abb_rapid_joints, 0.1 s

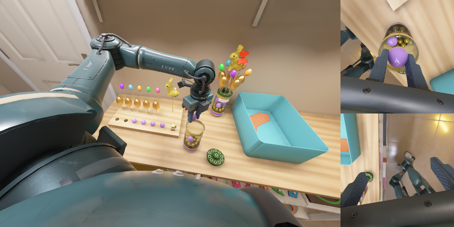R joints 154 57 -132 90 -60 106 -111, 409 -378 485, -1 0 -100, -70 -72 1, 110. L joints 98 44 -101 111 -87 83 -45, 421 167 230, 0 1 -100, 93 -37 0, 30. Torso joints 431. Base. Head 37 46. Camera 94 48 600, 56 42 -72, 60 -80 0
T_ROB_R: MoveAbsJ [153.6,56.9,-131.8,89.6,-59.6,105.8,-111.2], vmax, fine, tool0;
T_ROB_R: g_MoveTo 110.0;
T_ROB_L: MoveAbsJ [97.9,44.1,-101.2,111.4,-87.0,83.2,-44.8], vmax, fine, tool0;
T_ROB_L: g_MoveTo 30.2;
Set_torso [431.1];
Set_base [0.0,0.0,0.0];
Set_head [37.0,45.9];

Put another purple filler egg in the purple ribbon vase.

T_ROB_R: MoveAbsJ [153.6,56.9,-131.8,89.7,-59.6,105.8,-111.1], vmax, fine, tool0;
T_ROB_L: MoveAbsJ [97.2,42.3,-101.0,110.4,-87.5,82.6,-43.3], vmax, fine, tool0;
T_ROB_L: g_MoveTo 26.8;
Set_base [-0.1,-0.1,0.0];
